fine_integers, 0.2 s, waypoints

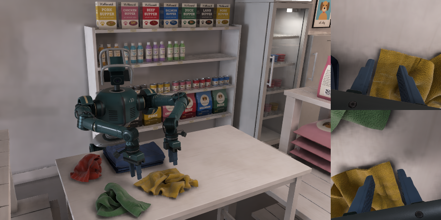R 645 -117 954, 15 5 -99, -94 -31 -16, 40. L 602 110 955, 14 1 -99, 99 -3 14, 39. Base. Camera 1821 -563 1723, -84 43 -33, 45 89 1
64485,-11740,95421,-24372,17689,-1383,3957,60179,11030,95508,21827,21180,1621,3949,0,0,0

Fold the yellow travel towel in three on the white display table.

64668,-11613,94621,-24519,17472,-1366,3957,60279,11046,94608,21836,21178,1620,3948,1,-1,0
